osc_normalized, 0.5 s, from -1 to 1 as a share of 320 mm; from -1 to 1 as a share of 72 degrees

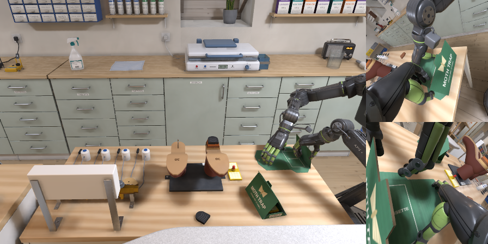R 518 -14 -4, 1 1 -100, 71 71 2, 96, tips 15 -36 106, 21 130 107, 3 130 108, -13 130 105, -31 125 83. L 428 71 78, -1 1 -100, -73 69 1, 31, tips 15 -24 125, 21 -71 125, 4 -71 125, -13 -71 122, -27 -73 109. Base. Camera 1009 1003 789, -2 -87 -49, -100 2 0

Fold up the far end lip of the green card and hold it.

[-0.129, 0.003, 0.002, 0.000, 0.000, 0.000, -1.00, 0.000, 0.000, 0.000, 0.000, 0.000, 0.000, 0.003, -0.001, 0.000, 0.000, 0.000, 0.000, 0.000, 0.000, 0.000, -0.118, 0.081, -0.078, -0.141, -0.133, -0.090, 0.33, -0.002, 0.004, 0.000, 0.000, 0.000, 0.000, 0.000, 0.000, 0.000, 0.000, 0.000, 0.000, 0.000, 0.000, 0.000, 0.000, 0.000, 0.000]
